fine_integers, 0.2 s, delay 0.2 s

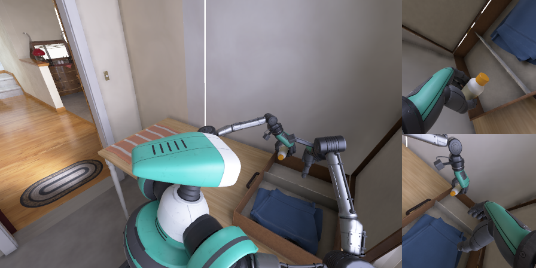R 584 -117 284, 4 9 -99, 87 49 8, 78, tips 15 0 125, 22 93 126, 4 93 126, -13 94 122, -28 95 107. L 757 86 160, 22 18 -96, -41 91 7, 35, tips 15 -23 124, 21 -72 125, 4 -74 125, -12 -73 121, -28 -71 109. Base. Camera -83 -392 785, 47 73 -50, 84 -55 -1
58416,-11708,28375,-15700,-27013,-1599,7795,1458,-17,12471,2150,9272,12586,397,9286,12566,-1279,9353,12150,-2800,9512,10701,75742,8625,16021,-5985,28165,1869,3535,1504,-2277,12430,2080,-7235,12532,433,-7388,12533,-1249,-7269,12140,-2767,-7050,10942,0,0,0

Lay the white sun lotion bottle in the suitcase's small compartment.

58458,-11675,28370,-15698,-27009,-1589,7801,1465,-12,12474,2146,9292,12583,402,9247,12566,-1271,9312,12147,-2760,9484,10688,75815,8239,11545,-4671,27764,2054,2088,1557,-3856,12041,2115,-6432,12407,387,-6899,12430,-1227,-7142,12080,-2763,-7035,10941,-4,-3,-4
